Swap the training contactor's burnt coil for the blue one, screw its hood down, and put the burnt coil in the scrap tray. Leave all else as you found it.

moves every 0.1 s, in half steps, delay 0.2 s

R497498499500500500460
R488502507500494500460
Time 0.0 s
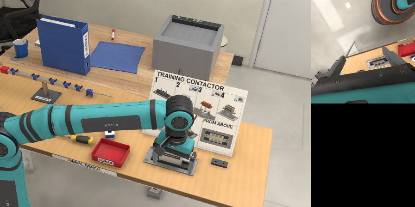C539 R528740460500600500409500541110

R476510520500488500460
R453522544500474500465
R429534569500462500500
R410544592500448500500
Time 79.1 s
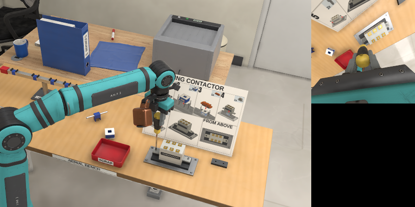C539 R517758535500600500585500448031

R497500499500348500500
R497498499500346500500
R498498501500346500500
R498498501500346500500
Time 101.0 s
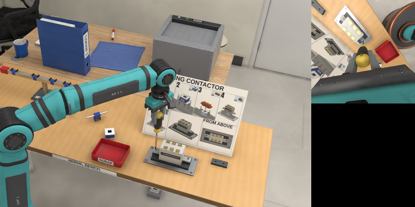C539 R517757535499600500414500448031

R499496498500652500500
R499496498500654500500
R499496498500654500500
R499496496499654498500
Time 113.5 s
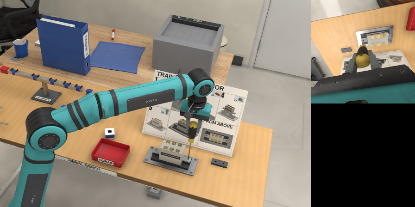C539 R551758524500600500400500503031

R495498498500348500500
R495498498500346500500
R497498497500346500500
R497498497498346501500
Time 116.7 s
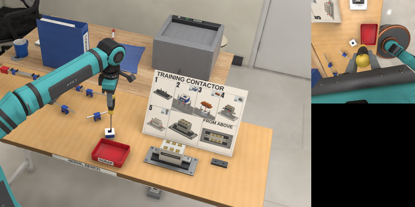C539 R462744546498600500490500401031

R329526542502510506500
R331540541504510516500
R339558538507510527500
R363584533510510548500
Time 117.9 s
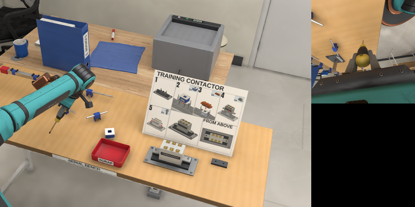C539 R414772559454588510477500403031

R499500498
hold
hold
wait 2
R501498497
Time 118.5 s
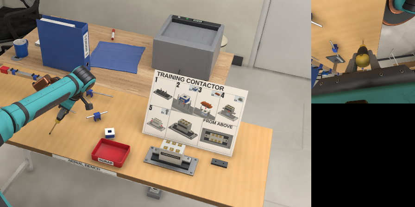C539 R414773559455588511477500403031

hold
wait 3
R509502496500500500508
R519510493
R535520490
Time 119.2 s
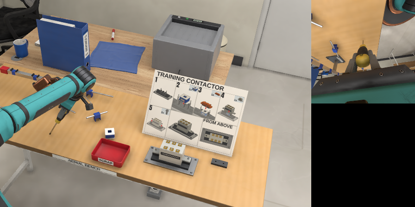C539 R415773558455588511477500403031

R549532487500500500500
R561546485500500500508
R566560482
R568572482501500502500
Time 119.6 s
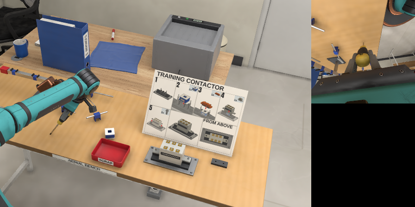C539 R420776557454588511477500403032

R564582483
R556588484
R547588488500500500500
R534586489
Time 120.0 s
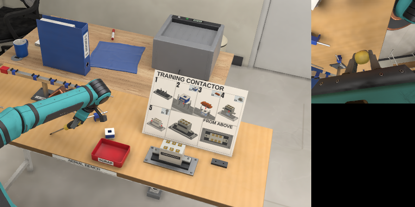C539 R430788555452587512477501403032

R525578492500500500500
R517566493
R511550496
R505532496
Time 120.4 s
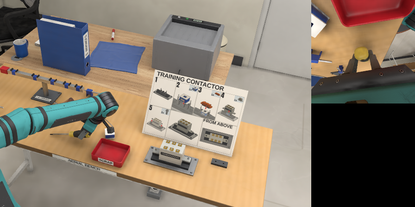C539 R436801553451587512477500403032

R503518497500500500500
hold
hold
hold
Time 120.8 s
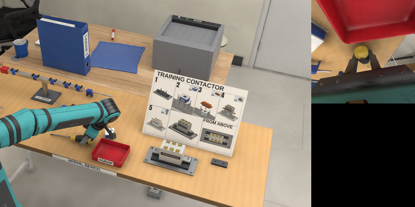C539 R437807553451587512477500403032

hold
R499500498499500498518
hold
hold
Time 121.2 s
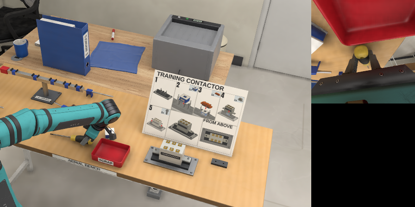C539 R437807553451586512477500403033

hold
hold
hold
R498478501
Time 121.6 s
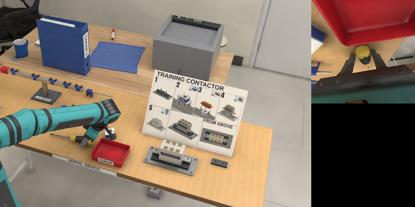C539 R437807553452587511477500403050

R500456500
R504422499499500498500
R513400495500502494500
R544396487497502486500
R582408478496504480526
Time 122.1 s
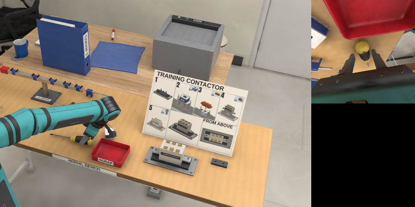C539 R438800553452587511477500403050

R623434468495504476500
R649458464495504476500
R662474459493504477500
R668482457493504477500
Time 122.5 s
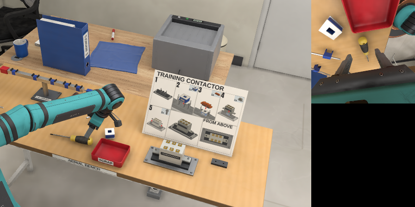C539 R451787550461591511475501403076

R670484456492504475500
R670484456492504475500
R670484456492504475500
R671484458492504475500
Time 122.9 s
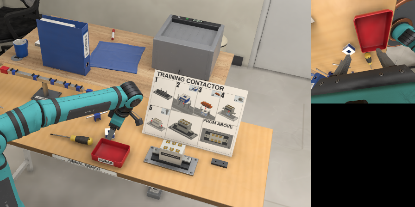C539 R476784544472596508473501404076

R670484456492504475500
R668484457492504475500
R660484458492502475500
R649484462493502477500
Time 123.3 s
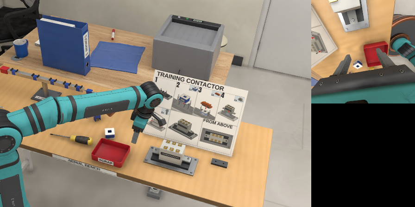C539 R503781537484599505471500404076

R627486467493502481500
R604488474493502483500
R576492480495502487500
R551494486
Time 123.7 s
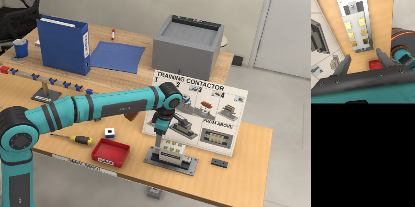C539 R526779532495600502470500405076

R529496491
hold
hold
hold
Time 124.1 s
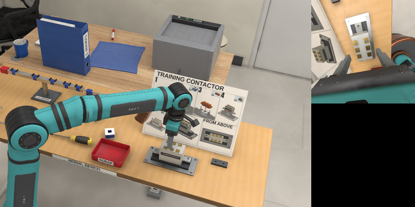C539 R534778529499600500469500405076

hold
hold
hold
R496496500
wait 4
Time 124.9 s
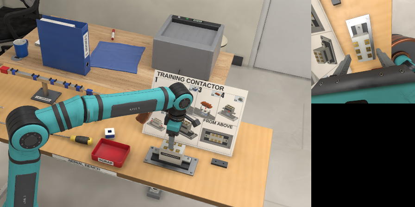C539 R534778529500600500469500405076

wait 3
R496514500
R496530500
R496552500
R497564499
R497568499
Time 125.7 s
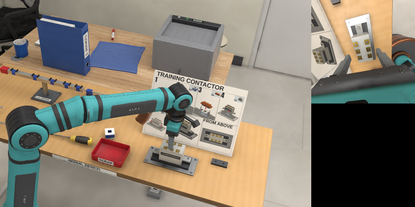C539 R534781530500600500469500405076

R497566499
R497552499
R497538499
R497520499
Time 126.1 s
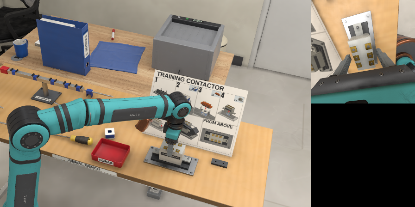C539 R534792530500600500469500405076

hold
R497502499
hold
R497498499499500498460
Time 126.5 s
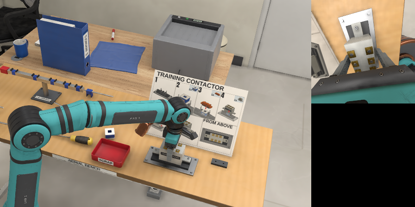C539 R534796530500600500469500405076

R497498499499500498460
R497498499500500500460
R497496499500500500490
R497496499500500500490
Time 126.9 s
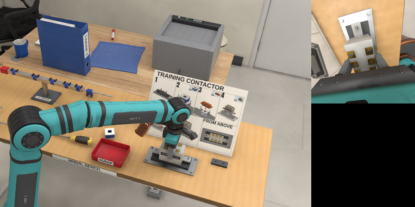C539 R534796530500600500469500405055

R497496499500500500490
hold
hold
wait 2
R497490499
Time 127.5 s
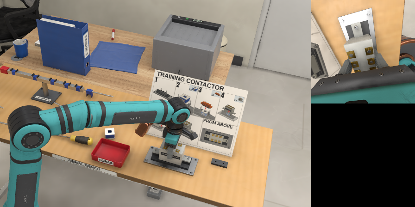C539 R534796529500600500469500405056

R497484499
hold
R497488499
hold
hold
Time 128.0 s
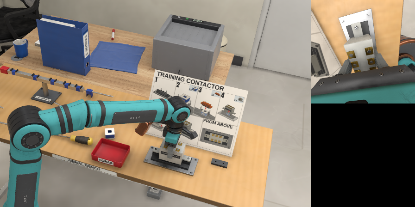C539 R534794529500600500469500405056

hold
R497476499
R497456499
R497432499
R497418499
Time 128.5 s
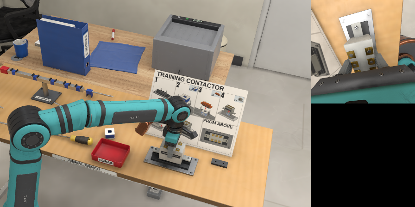C539 R534793529500600500469500405056

R497408499
R502404495
R513406473
R527416444
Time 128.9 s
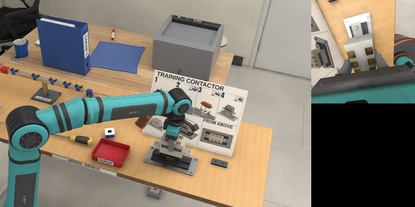C539 R534781529500600500469500405056

R544460411
R557510389
R563560378
R563588382
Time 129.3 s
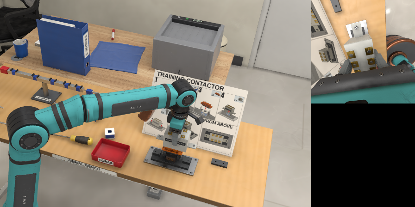C539 R539770521499600500469500405056

R550606403
R536612428499500498500
R519606456
R509592475
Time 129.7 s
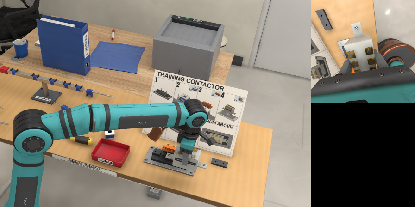C539 R548784504499600500469500405056

R502570488
R500548494
R497526497
R497510499
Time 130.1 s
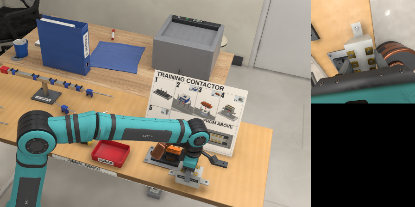C539 R550798500500600500469500405056

hold
hold
hold
hold
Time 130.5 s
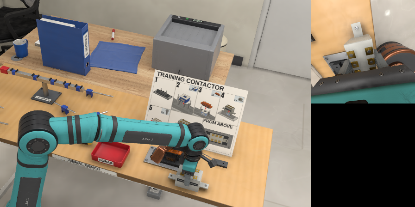C539 R550801499500600500469500405056

R497500499500500500514
R497500499500500500511
hold
hold
hold
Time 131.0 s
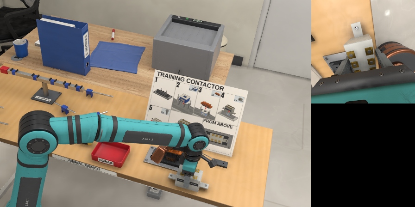C539 R550801499500600500469500405067

hold
R497474499
R498450501
R496412501
R491388510
R474390543
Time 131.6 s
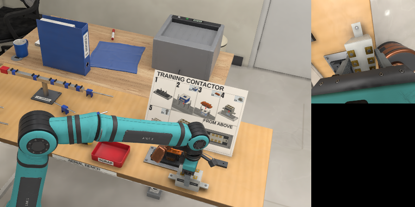C539 R550797499500600500469500405067

R454406579500500500491
R437438611
R428464623
R433484617
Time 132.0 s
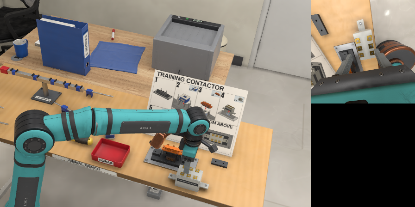C539 R547782507500600500469500405057

R441494601502500499500
R456496573
R470498549
R481498527
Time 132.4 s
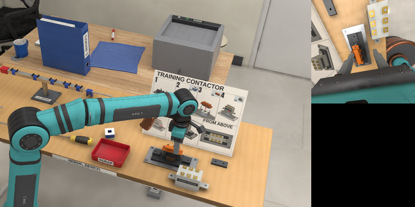C539 R537779524500600499469499405058

R489498515
hold
hold
hold
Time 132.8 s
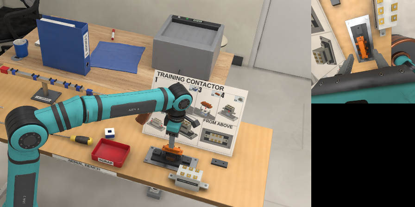C539 R534779529500600500469500405058

hold
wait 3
R499516498
R499536498
R499558498
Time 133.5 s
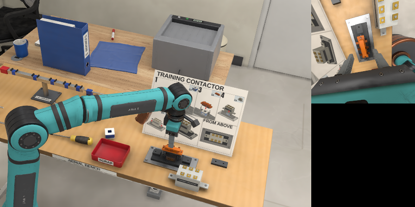C539 R534779530500600500469500405058

R499568498
R499560498
R497546499
R497526499
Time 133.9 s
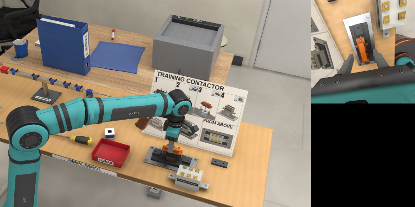C539 R534789529500600500469500405058

hold
hold
hold
R497498499500500500460
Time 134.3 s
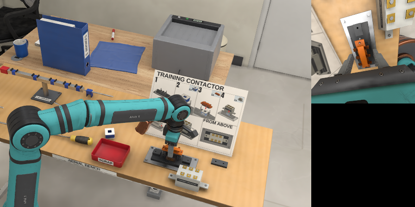C539 R534793529500600500469500405058

R497496499500500500460
R497496499500500500460
R497496499500500500490
R497496499500500500490
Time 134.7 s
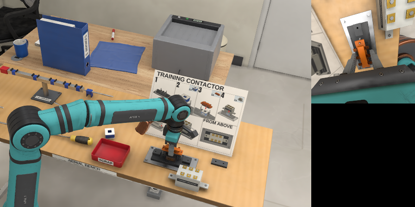C539 R534793529500600500469500405039

R497496499500500500490
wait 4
R497476499
R497454499
R495426498
R488410492
R461424468
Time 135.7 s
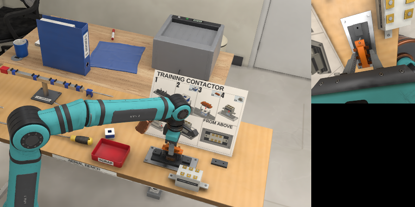C539 R534789529500600500469500405039

R433454440
R410508420
R401556413
R412596425
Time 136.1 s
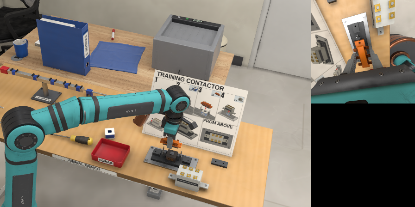C539 R529779524500600500469500405039

R431614441
R455612464
R474598478
R487572490
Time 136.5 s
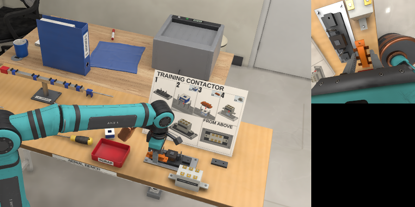C539 R516793513500600500469500405039

R493550494
R497528497
hold
R497502499
